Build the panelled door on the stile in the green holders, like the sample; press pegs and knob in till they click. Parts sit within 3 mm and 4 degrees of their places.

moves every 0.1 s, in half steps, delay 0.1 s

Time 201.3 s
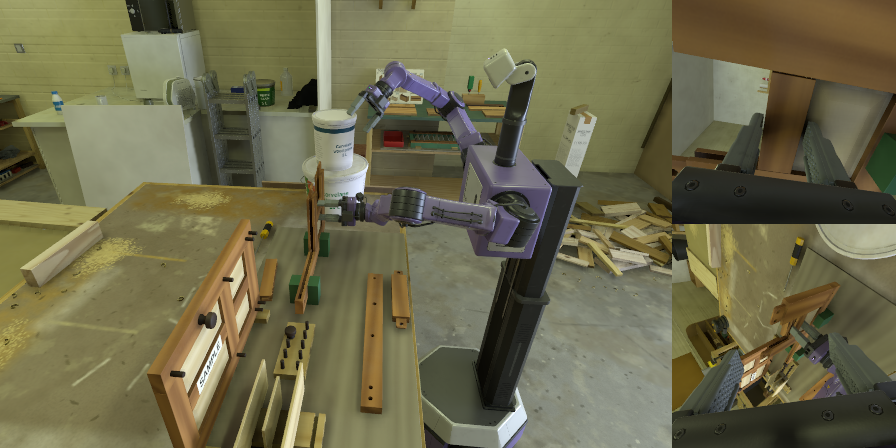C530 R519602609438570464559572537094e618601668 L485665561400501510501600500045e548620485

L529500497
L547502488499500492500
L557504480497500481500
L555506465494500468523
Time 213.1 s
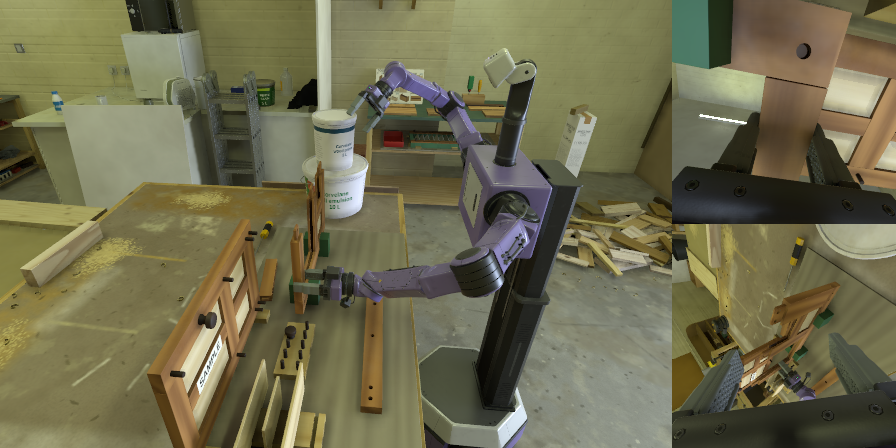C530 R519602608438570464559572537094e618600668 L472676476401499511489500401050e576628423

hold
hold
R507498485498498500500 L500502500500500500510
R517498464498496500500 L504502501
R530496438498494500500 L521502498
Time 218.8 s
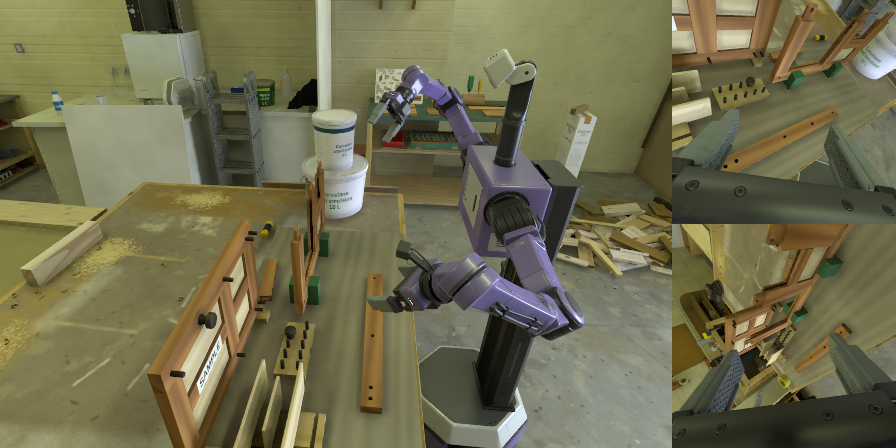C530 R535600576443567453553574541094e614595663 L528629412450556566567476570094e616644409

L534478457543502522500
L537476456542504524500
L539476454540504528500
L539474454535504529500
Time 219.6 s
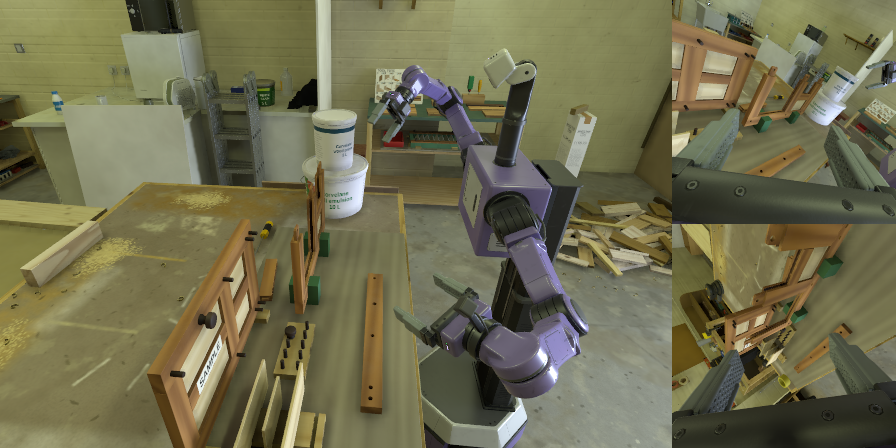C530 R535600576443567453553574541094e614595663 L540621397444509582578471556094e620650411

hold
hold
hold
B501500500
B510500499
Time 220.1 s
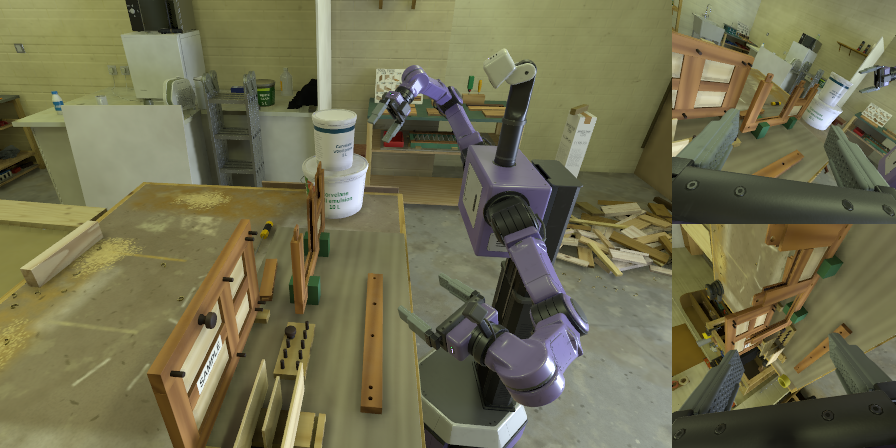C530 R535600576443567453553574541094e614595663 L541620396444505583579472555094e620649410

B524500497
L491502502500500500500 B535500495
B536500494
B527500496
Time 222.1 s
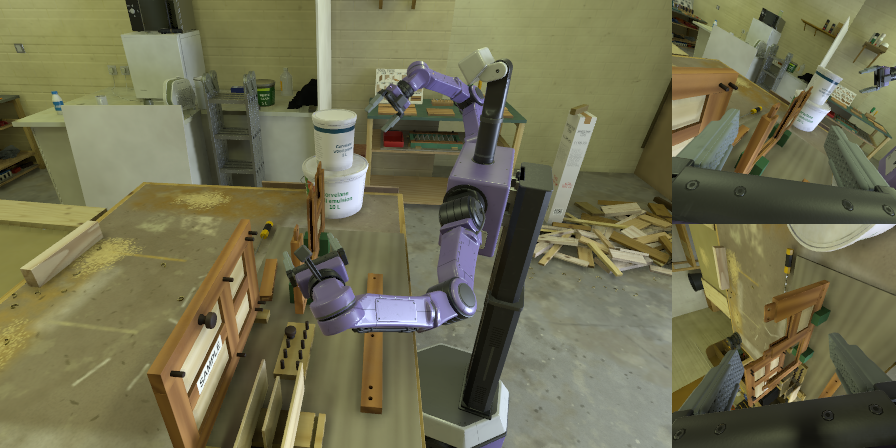C530 R536600608431567473563574523094e637595668 L486620435472504596592472528094e566650425

L498500500
hold
hold
hold
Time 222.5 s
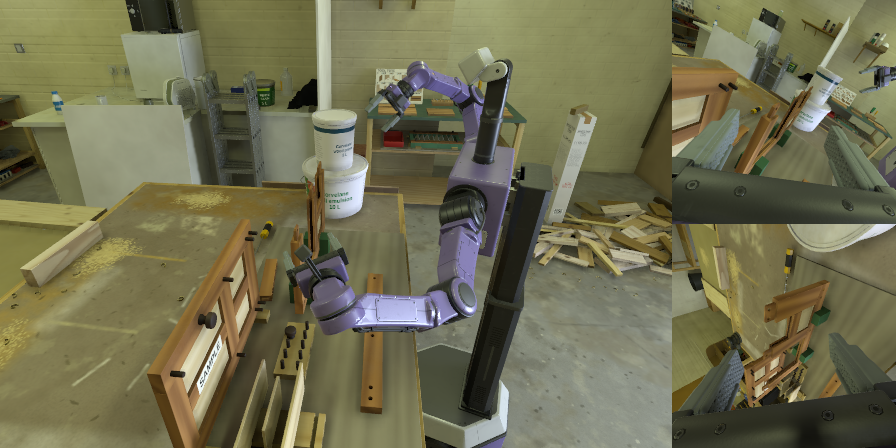C530 R535600609431567473563574523094e637595668 L486620435472505596592472529094e566650425

hold
hold
L497508493499494496460
L493518484500488490460
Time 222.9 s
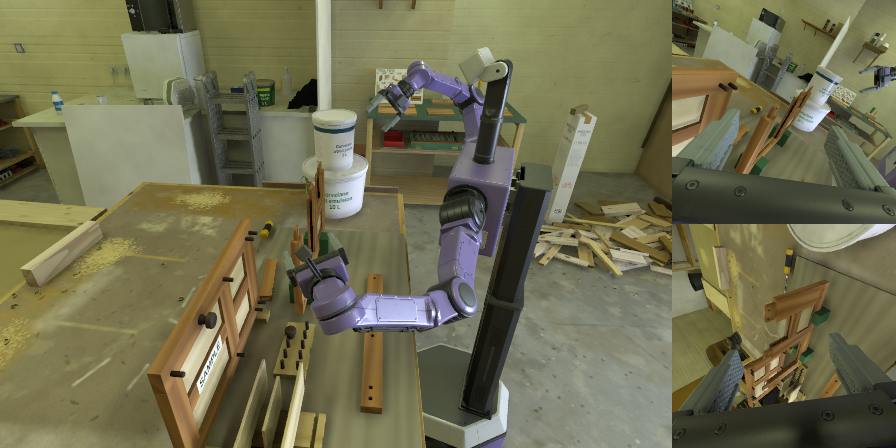C530 R536600609431567473563574523094e637595668 L486620435472505596592472529089e566650425

L490530476499478482461
L487536469498470475500
L487538469497466471500
L487536469497464471500
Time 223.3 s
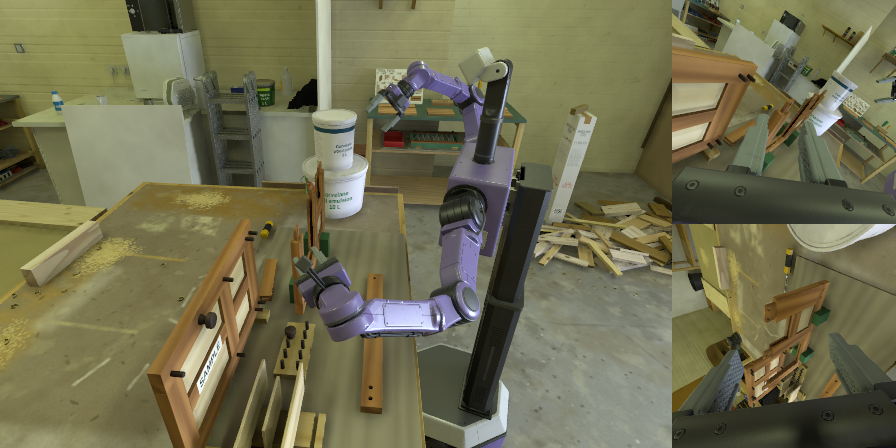C530 R536600608431567473563574523094e637595668 L484625431460509591584463540035e569652425

L487536471497462471500
L487534471497462471500
L487534469498462469500
L489534470498464469500
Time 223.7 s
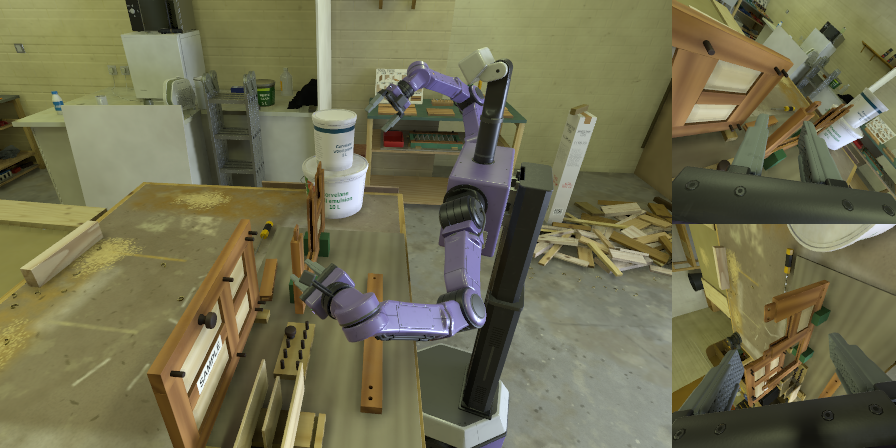C530 R536600609431567473563574523094e637595668 L482631426444519580565450557035e573657426

L489534472498464469500
L491534472498462469500
L491532472497462471500
L491532472497462471500
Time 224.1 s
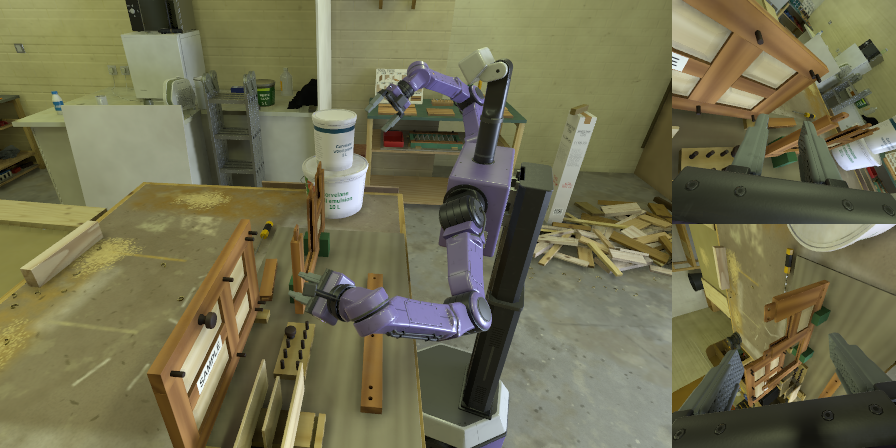C530 R536600608431567473563574523094e637595668 L480637421432531567541441570035e577660426

L493530472497464471500
L493530472498464469500
L495532473498464469500
L493532472498462469500
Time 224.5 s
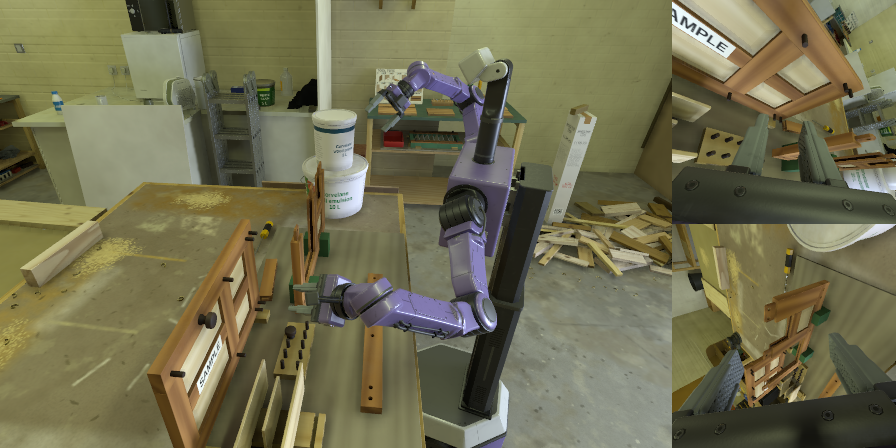C530 R536600609431567473563574523094e637595668 L479642416426545551514437576035e580661426

L495532473498462469500
L495530471496462469500
L497530471495464471500
L497530473497464471500
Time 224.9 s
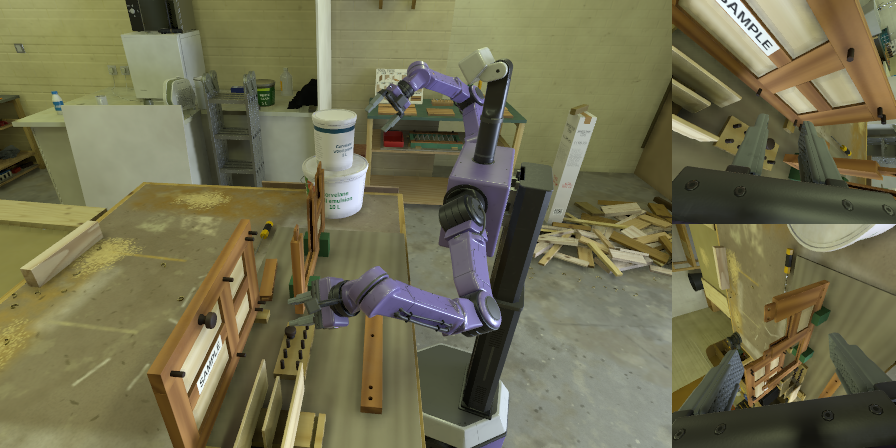C530 R536600609431567473563574523094e637595668 L478647411426559533486438577035e582659425

L499532473498464469500
L499532473498462469500
L499530473498462469500
L499530471496462469500
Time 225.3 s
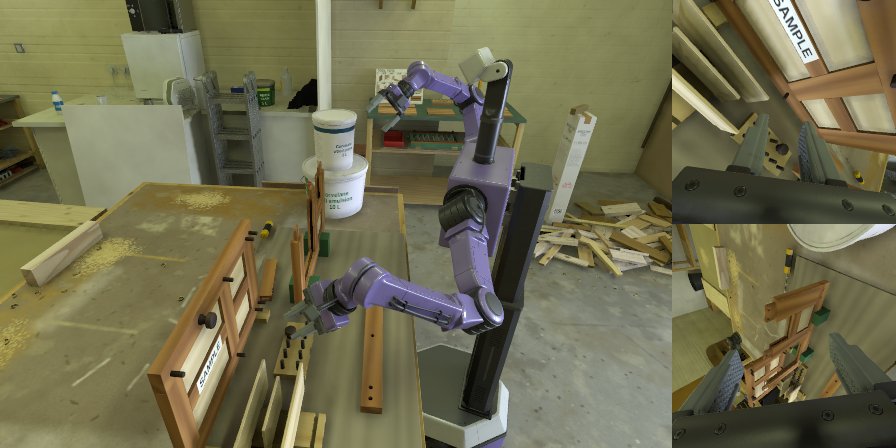C530 R536600608431567473563574523094e637595668 L478653407433572517459444572035e582656424

L501530472498464469500
L501530474497464471500
L501530474497464471500
L501530472496462469500
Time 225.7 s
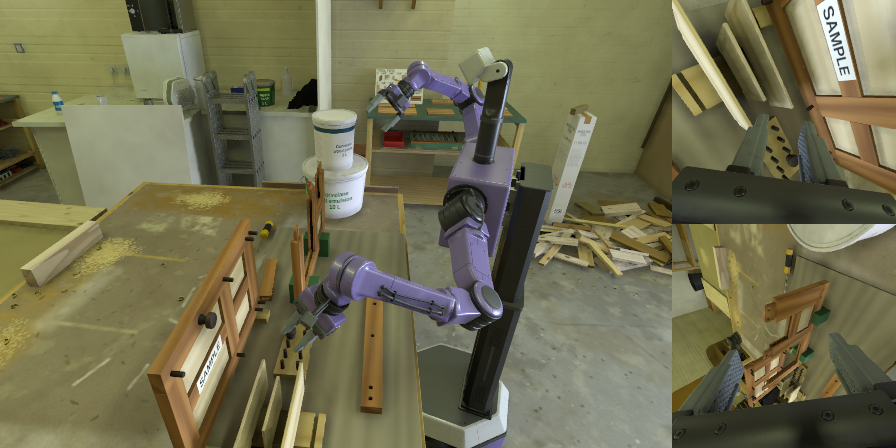C530 R536600609431567473563574523094e637595668 L478658402444583503435455561035e580651423

L503530474496462469500
L503532474498462469500
L503532474498464469500
L503532472498464469500
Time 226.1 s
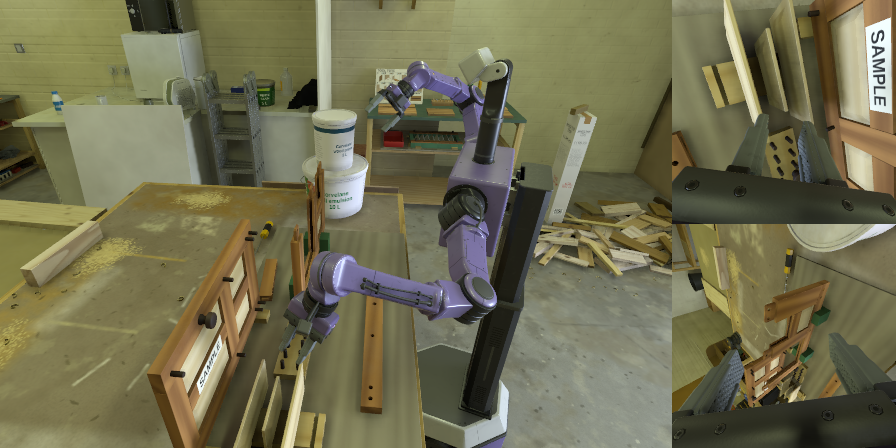C530 R536600609431567473563574523094e637595668 L478663398461592491416469545035e575645422

L503532472498464469500
L503534470495462471500
L503534470495464471500
L501534470497466473500
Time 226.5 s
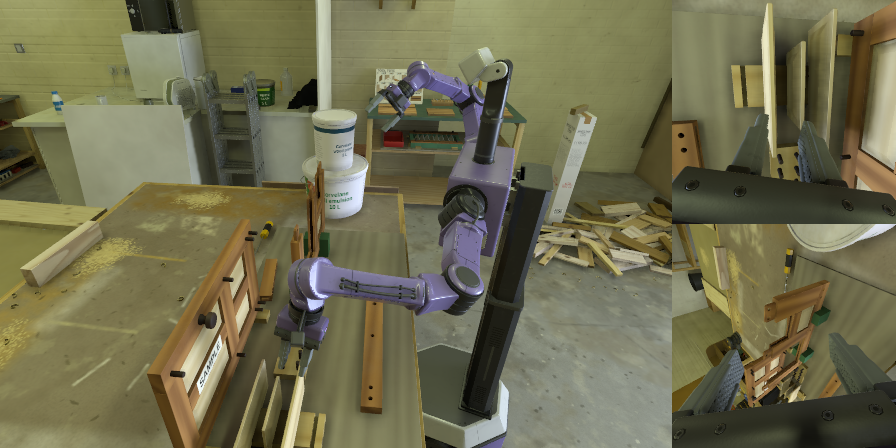C530 R536600609431567473563574523094e637595668 L478669393481597483404486526035e568639423

L501530474498474477500
L500524480499480484500
L500514488
L501506494499494496500
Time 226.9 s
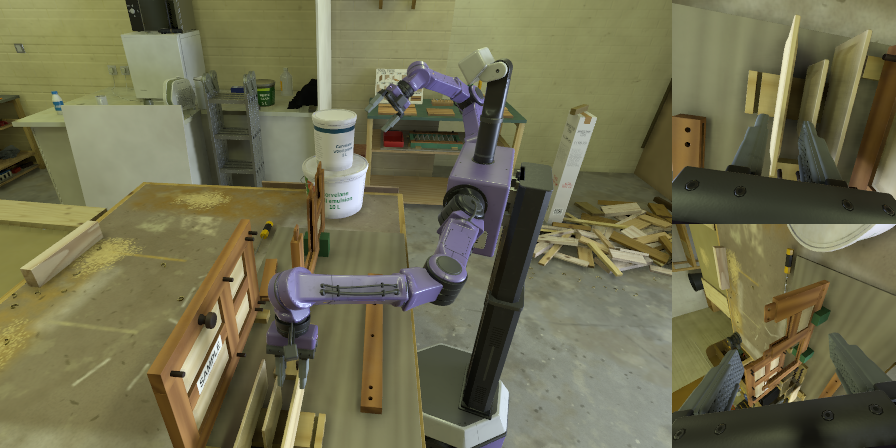C530 R536600609431567473563574523094e637595668 L478674388497598481401499511035e559635426

hold
hold
hold
hold
L500516498
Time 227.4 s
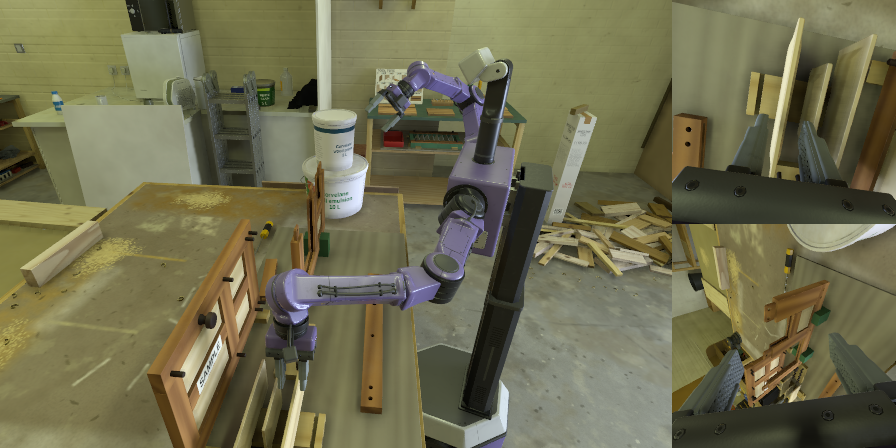C530 R536600609431567473563574523094e637595668 L479675388498598480400500510035e558634426

L499534494
L500558488
L499574484
L499580484
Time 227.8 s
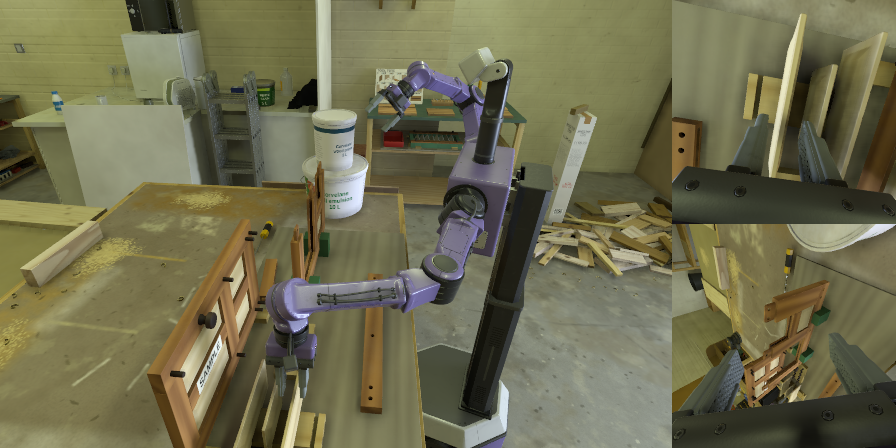C530 R536600609431567473563574523094e637595668 L478681387498598480400500510035e558635426

L499574486
L498558487
L500542490
L501524494
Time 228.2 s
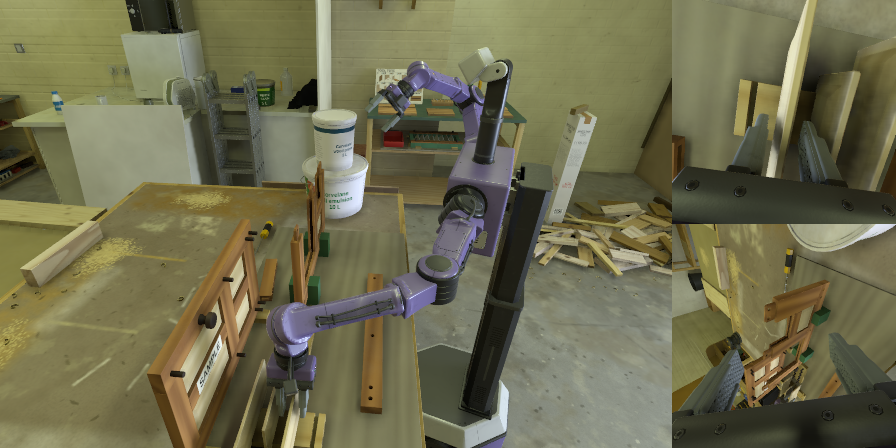C530 R536600608431567473563574523094e637595668 L478693384498598480400500510035e557635427

L500512498
hold
L500500500500502502465
hold
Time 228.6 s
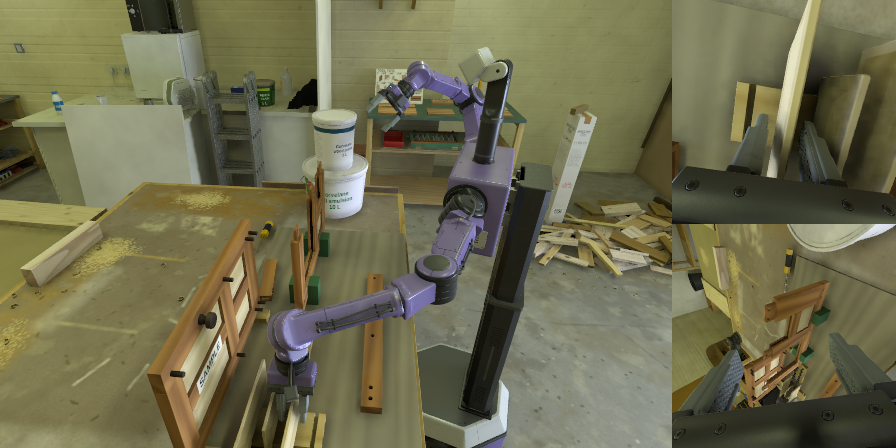C530 R536600608431567473563574523094e637595668 L478696384498598480400500510034e556635427

hold
L500498500500500500500
hold
hold
hold
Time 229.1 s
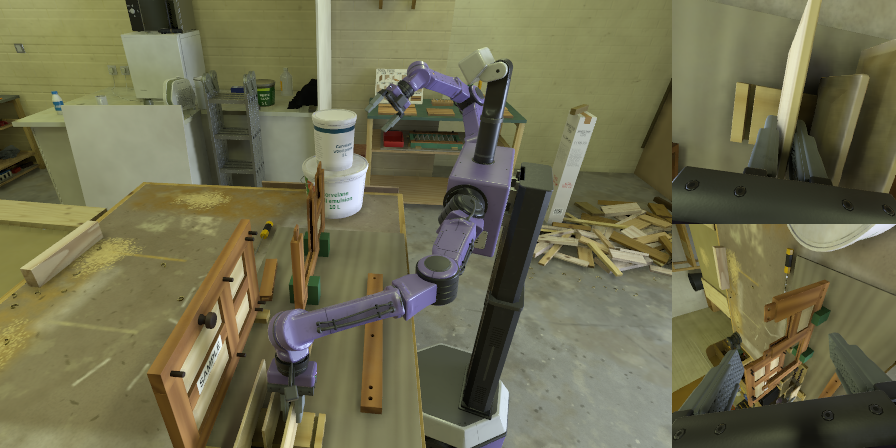C530 R536600608431567473563574523094e637595668 L478696384497598480401499510017e557636427

hold
hold
L502498502
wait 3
L500478502
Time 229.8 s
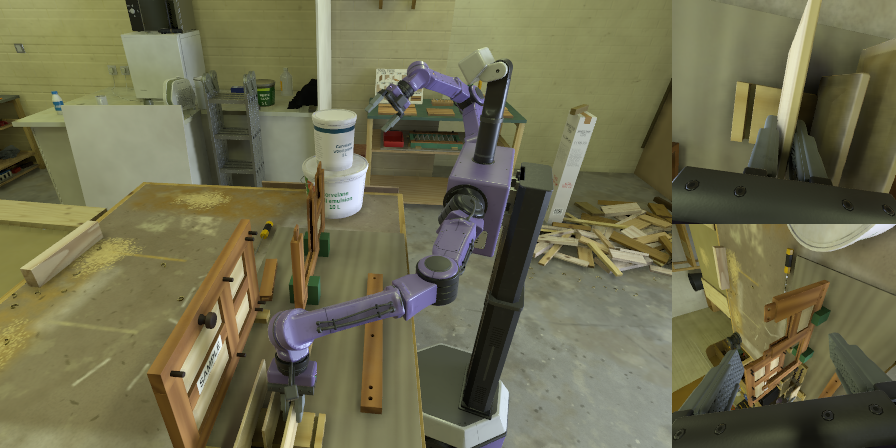C530 R536600608431567473563574523094e637595668 L478696384498598480401500510017e557636427

L500458502
L500438502
L501426508502498502500
L504416531507496507500
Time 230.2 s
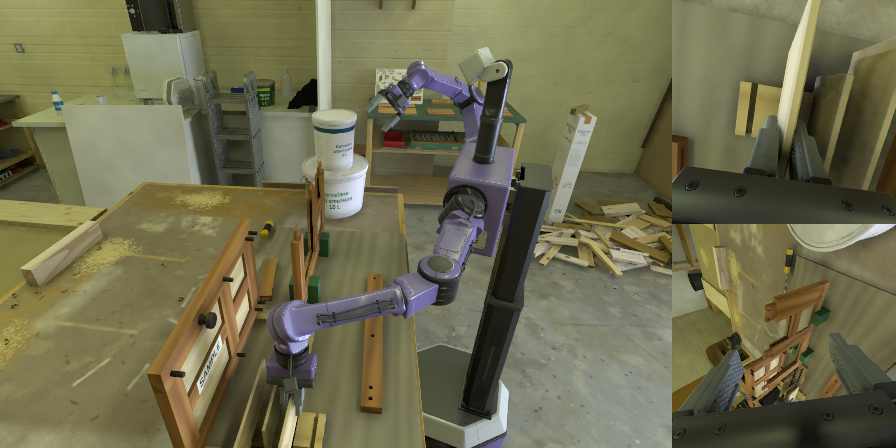C530 R535600608431567473563574523094e637595668 L478689384497598480401499510017e557635427

L506410556514492513500
L505406582519488518500
L502408598524486523500
L498412611526484525500
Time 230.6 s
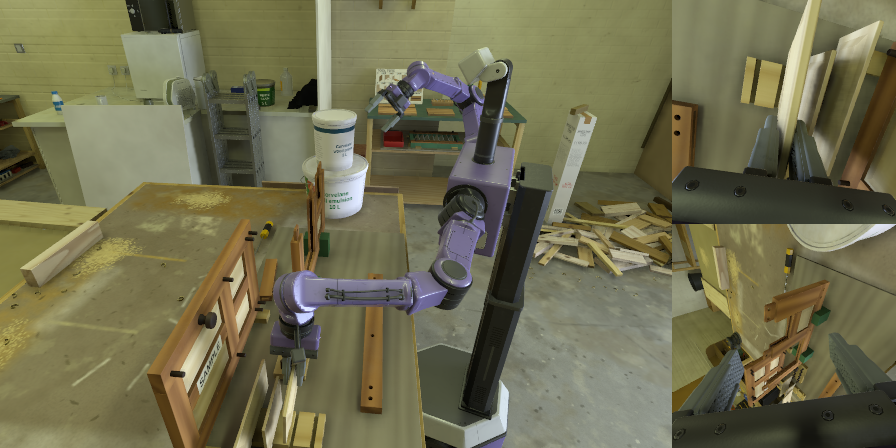C530 R536600608431567473563574523094e637595668 L479674393490599488401491505017e562637425

L493416617528484525500
L488420620526484525500
L484422621526486525500
L478426622524486523500
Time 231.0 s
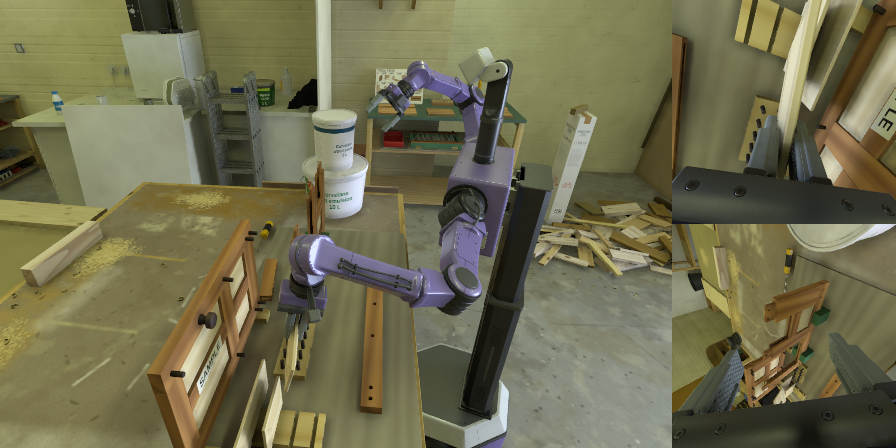C530 R536600608431567473563574523094e637595668 L477660413476597500403476493017e567640423

L474428621524488523500
L469430622521488520500
L465430622519490518500
L463434621516492513500
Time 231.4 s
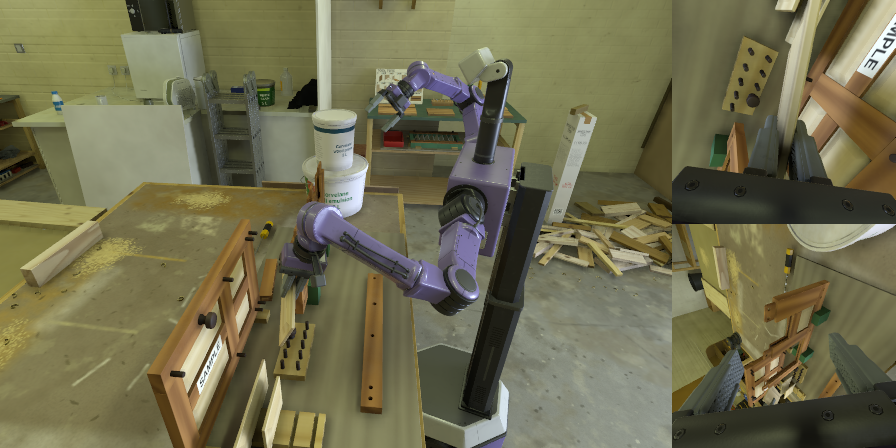C530 R536600608431567473563574523094e637595668 L473648433463592510408465482017e565641424

L463436621512494510500
L465438622
L467438622502500502500
L472440621496504497500
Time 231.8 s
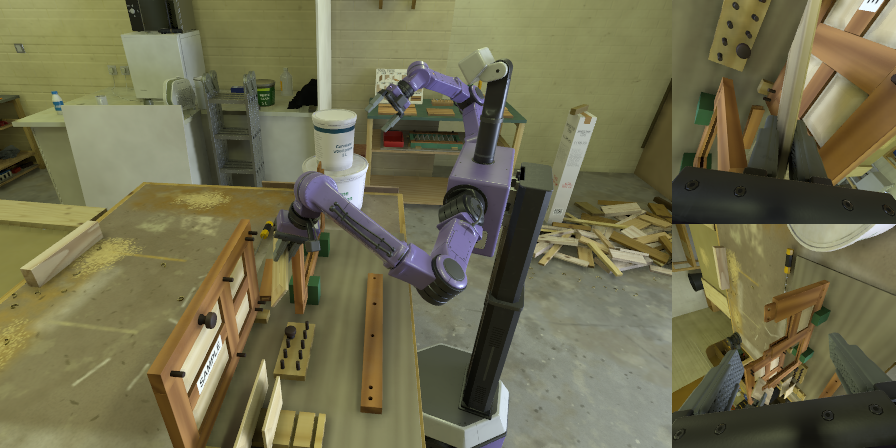C530 R536600608431567473563574523094e637595668 L466637453458590514411462477017e559635426

L478440620491506492500
L488442620486508485500
L498442620481512480500e429416568
L511444616476514477500
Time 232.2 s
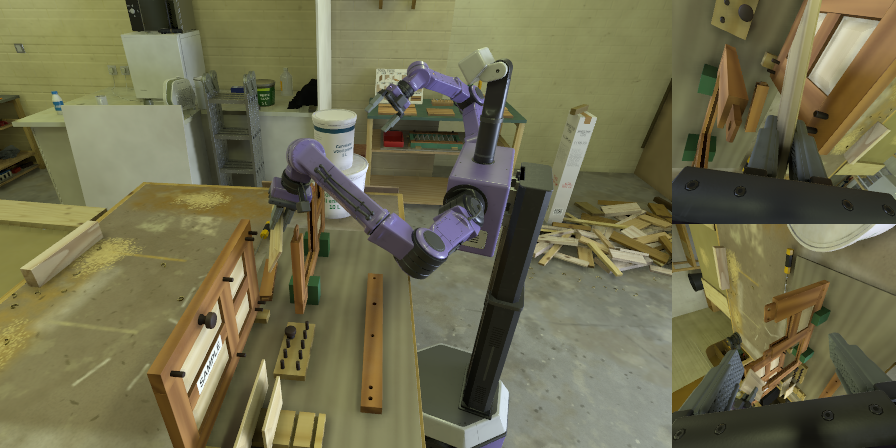C530 R536600608431567473563574523094e637595668 L463627473464593511408466482017e548622433

L522444612474518473500
L534446604472518473500
L543448595471518470500
L551454589469518470500
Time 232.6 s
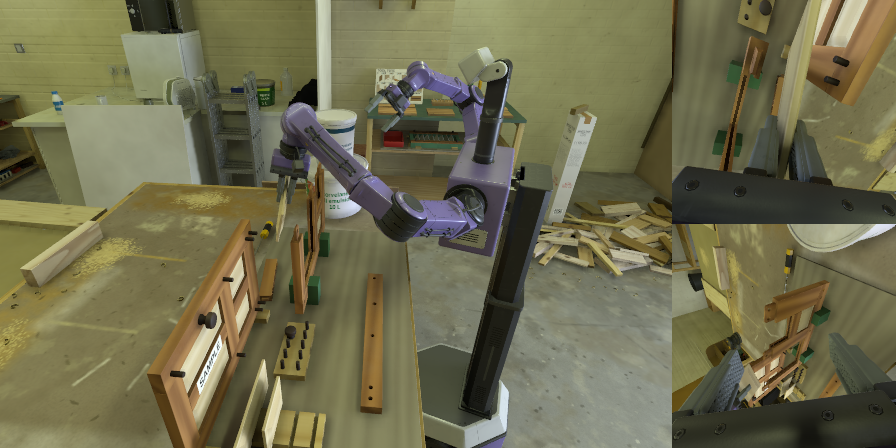C530 R535600609431567473563574523094e637595668 L467618492479598499402479496017e538607446

L554458581471518472500e501406592
L551474568476514475500e510420577
L544492551481510482500e514442555
L528514527488506488500
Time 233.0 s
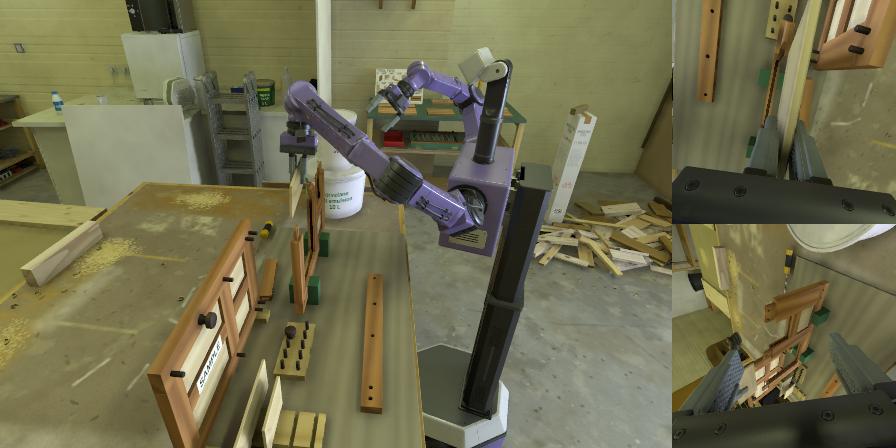C530 R536600609431567473563574523094e637595668 L475612505494598483400496508017e536592462

L514530511
L504528501
hold
hold
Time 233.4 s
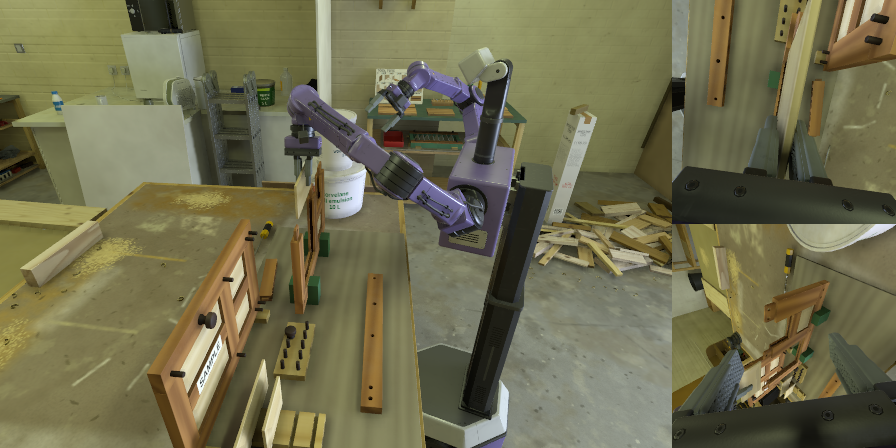C530 R536600608431567473563574523094e637595668 L478616507498598480400500510017e537589464

hold
hold
hold
hold
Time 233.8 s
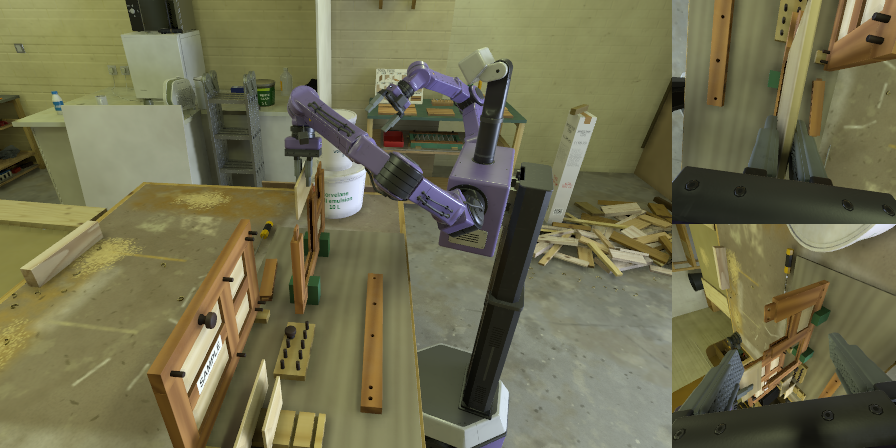C530 R536600609431567473563574523094e637595668 L478617508498598480400500510017e537590464

L498500498
hold
hold
hold
L500500498
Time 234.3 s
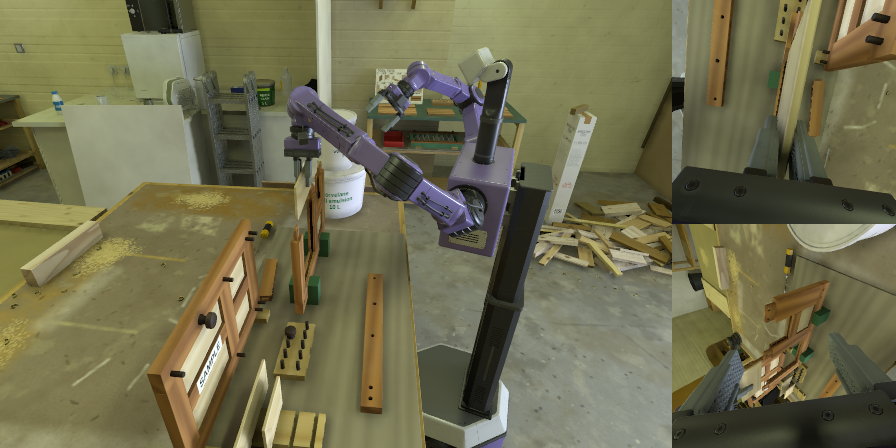C530 R536600609431567473563574523094e637595668 L478617507498598480400500510017e536590464

L501502496502500500500
L501504496
L503508496
L502512498
L502514500
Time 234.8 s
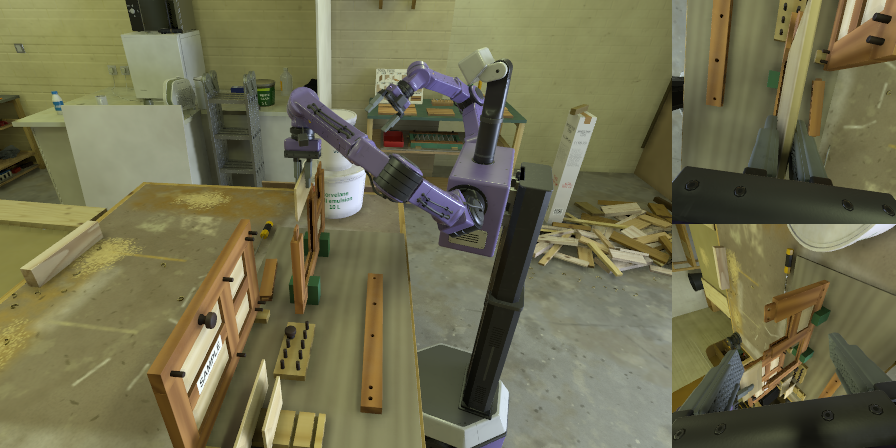C530 R536600608431567473563574523094e637595668 L478618507498598481400500510017e536591463

L500514500
L500512500
L500512500
L502512500
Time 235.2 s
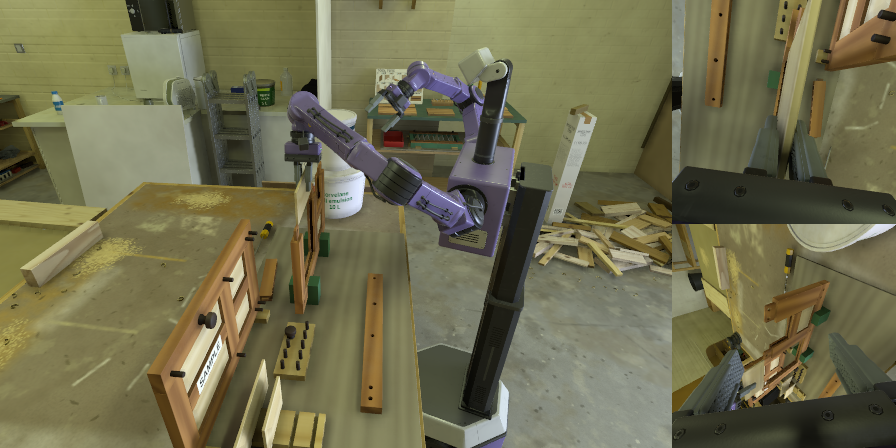C530 R536600609431567473563574523094e637595668 L478620507498598481400500510017e536592461

L502514500
L500514500
L500514500
L500512500
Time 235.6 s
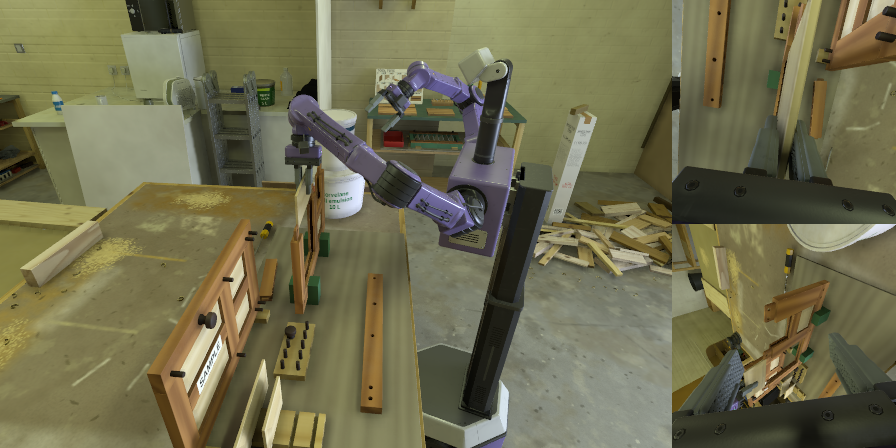C530 R536600609431567473563574523094e637595668 L478623507498598481400500510017e535594460

L502512500
L502512500
L502514500
L500514500
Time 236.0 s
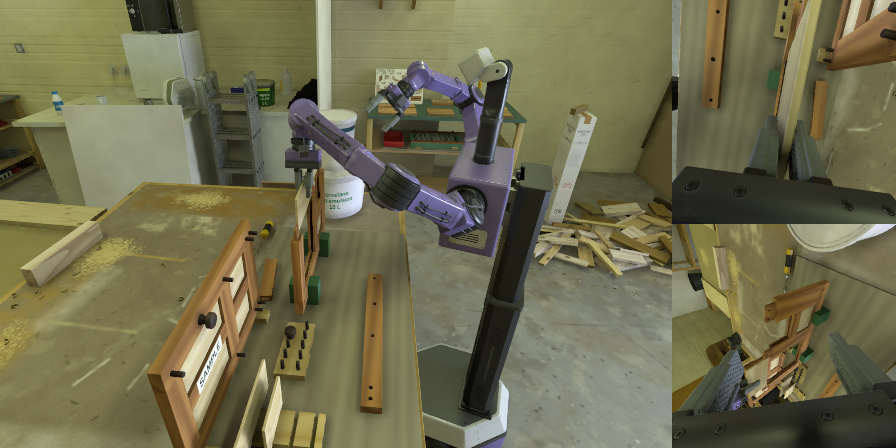C530 R536600609431567473563574523094e637595668 L478625507498598481400500510017e535595460

L500514500
L500514500
L500512500
L502512500
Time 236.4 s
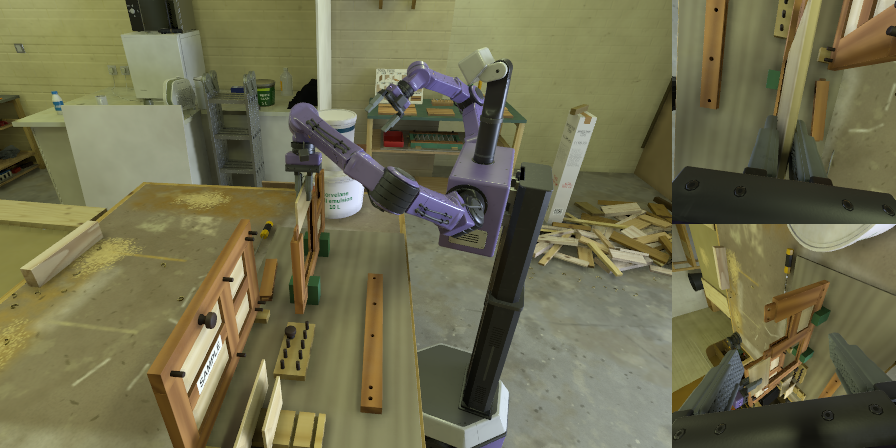C530 R536600609431567473563574523094e637595668 L478628507498598481400500510017e534597459

L502510500
hold
hold
hold
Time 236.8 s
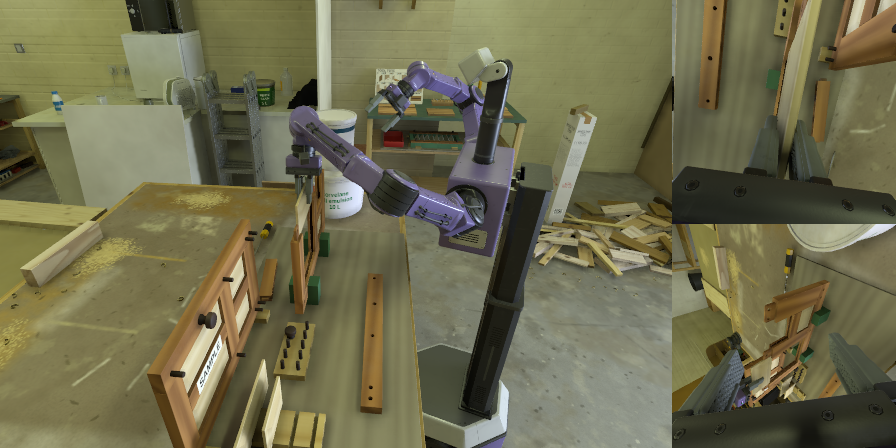C530 R536600609431567473563574523094e637595668 L478630507498598481400500510017e534598458

hold
L500518500
L500542500
L500566500
L500580500
